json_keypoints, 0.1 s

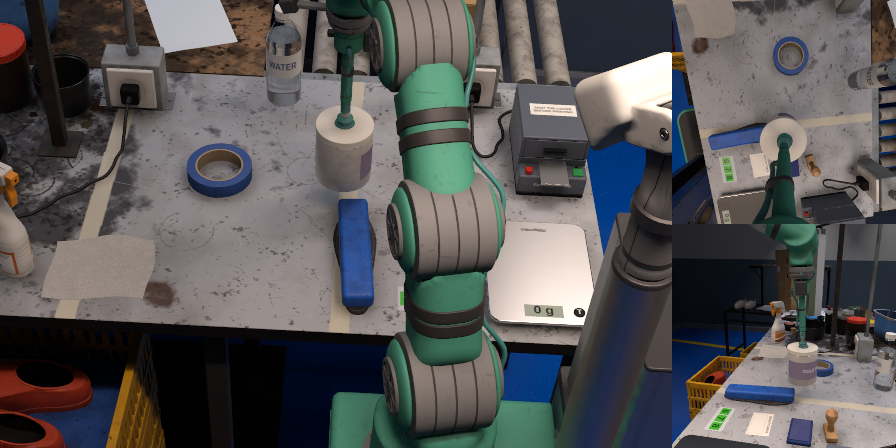R 187 -584 974, 0 -6 -100, 6 -100 6, 0. Camera 186 786 2133, 0 -70 -71, -100 -4 3
{"arm": {"points": [187.5, -577.4, 1093.3, 186.6, -574.2, 973.0, 187.8, -594.1, 974.1]}}

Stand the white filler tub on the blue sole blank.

{"arm": {"points": [178.4, -527.9, 1095.2, 177.2, -523.5, 974.9, 178.4, -543.4, 975.8]}}
